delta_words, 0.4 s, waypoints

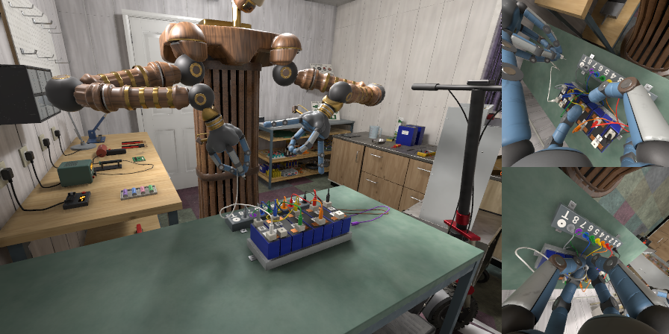R -37 299 827, 42 90 13, 87 -43 23, 6, tips 0 -12 178, 13 1 180, 0 14 179, -13 0 179. L 160 250 891, -61 76 -19, -18 10 98, 24, tips 0 22 162, 146 0 157, 0 -22 162, -146 0 158. Base. Camera 529, 0 33 94, 100 -1 0

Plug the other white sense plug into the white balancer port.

R left 6 down 37 near 9 tipnear 13 ccw 28 tipleft 10 close 6t500519488i469499479m500471481r528500481 L right 106 down 42 away 17 tipnear 6 cw 14 tipright 12 close 1t500500500i500500500m500500500r501500500 B500500500
